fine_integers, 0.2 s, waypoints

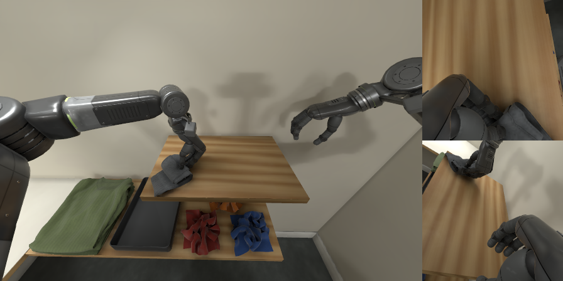R 445 -302 457, 5 12 -99, 34 93 13, 44, tips 15 17 125, 21 77 125, 4 76 126, -12 77 122, -28 79 109. L 419 81 360, -21 39 -89, -42 79 45, 4, tips 15 -31 126, 22 -51 126, 3 -50 127, -12 -47 122, -28 -49 109. Base. Head 0 35. Camera 81 -3 707, 81 0 -58, 0 -100 0
44480,-30226,45667,5407,30577,2043,4416,1548,1724,12453,2122,7654,12548,379,7626,12555,-1246,7698,12202,-2798,7909,10919,41941,8095,36041,7135,-28644,-6755,441,1526,-3079,12589,2224,-5070,12577,257,-4970,12693,-1247,-4711,12207,-2797,-4869,10872,0,0,0,11,6180

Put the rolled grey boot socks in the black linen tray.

44437,-30163,45706,5406,30572,2035,4406,1534,1750,12452,2041,7578,12547,366,7631,12559,-1249,7680,12200,-2729,7964,10934,41633,8637,37226,7509,-29256,-4930,0,1749,-5910,11565,1983,-3793,12118,427,-4127,12175,-1238,-4666,12188,-2788,-4916,10919,-1,9,0,11,6178
